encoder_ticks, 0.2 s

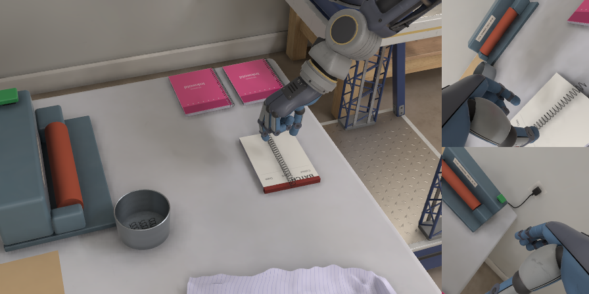R joints -17 21 24 114 -66 32 90, 639 123 271, 0 0 -100, 100 0 0, 81, tips 13 -10 103, 18 89 104, 3 90 105, -11 90 102. L joints 104 61 54 134 34 -16 -109, 488 399 68, 2 0 -100, -100 0 -2, 24, tips 12 -14 104, 12 -65 105, 5 -36 62, -9 -34 55. Torso joints 524. Camera 848 1147 749, -24 -72 -66, -95 31 1
1856,2284,2317,3344,1300,2417,3074,81,13,-10,103,18,89,104,3,90,105,-11,90,102,3226,2741,2666,3574,2436,1870,813,24,12,-14,104,12,-65,105,5,-36,62,-9,-34,55,524

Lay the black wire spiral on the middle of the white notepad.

1857,2284,2317,3344,1301,2417,3074,81,13,-10,103,18,89,104,3,90,105,-11,90,102,3231,2657,2683,3584,2468,1925,840,29,13,-10,105,12,-68,106,5,-36,63,-9,-34,54,524
